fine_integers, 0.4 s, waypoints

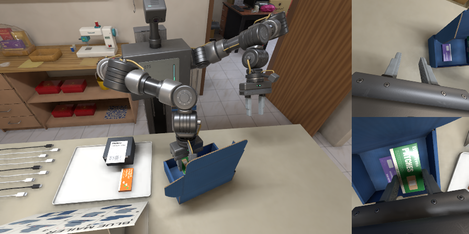R 630 -8 956, 14 2 -99, 14 -99 0, 51. L 552 302 1084, 52 -7 -85, -12 -99 0, 41. Base. Camera 969 -145 1544, -71 19 -68, 27 96 -1
62994,-799,95555,-31170,-2218,-2191,5076,55181,30179,108417,29818,-1803,8531,4053,0,0,0

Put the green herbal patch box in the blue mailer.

63007,-890,87922,-31182,-2226,-2183,4715,55204,30255,108388,29813,-1800,8528,4053,3,1,0
